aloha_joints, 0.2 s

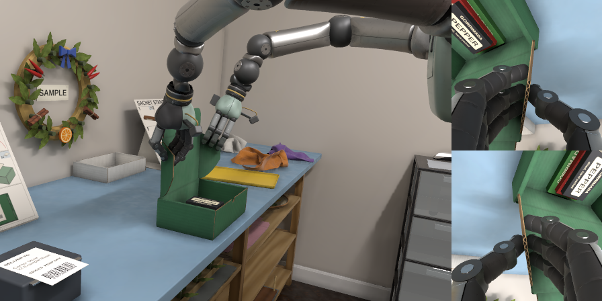R joints 98 31 -112 83 -50 4 27, 677 -122 192, 28 27 -92, -49 87 10, 0, tips 0 -9 144, 23 5 146, 0 6 147, -23 7 147. L joints 93 34 -103 84 -56 0 21, 673 133 192, 28 -26 -92, 51 86 -8, 0, tips 0 8 144, 23 -6 146, 0 -7 146, -23 -8 147. Torso joints 831. Base. Camera 178 953 391, 38 -91 -18, -91 -40 8
[1.624, 0.585, -1.802, 1.462, -0.983, 0.006, 0.371, 0.00, 0.000, 0.008, 0.144, 0.023, -0.006, 0.146, 0.000, -0.007, 0.146, -0.023, -0.008, 0.147, 1.709, 0.537, -1.953, 1.456, -0.879, 0.075, 0.468, 0.00, 0.000, -0.009, 0.144, 0.023, 0.005, 0.146, 0.000, 0.006, 0.147, -0.023, 0.007, 0.147, 0.831, 0.000, 0.000, 0.000]

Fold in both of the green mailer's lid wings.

[1.606, 0.569, -1.768, 1.530, -1.015, -0.137, 0.734, 0.00, 0.000, -0.017, 0.129, 0.023, 0.006, 0.141, 0.000, 0.006, 0.140, -0.023, 0.007, 0.140, 1.691, 0.520, -1.911, 1.515, -0.926, -0.067, 0.791, 0.00, 0.000, 0.015, 0.130, 0.023, -0.005, 0.141, 0.000, -0.009, 0.139, -0.023, -0.008, 0.139, 0.831, 0.000, 0.000, 0.000]
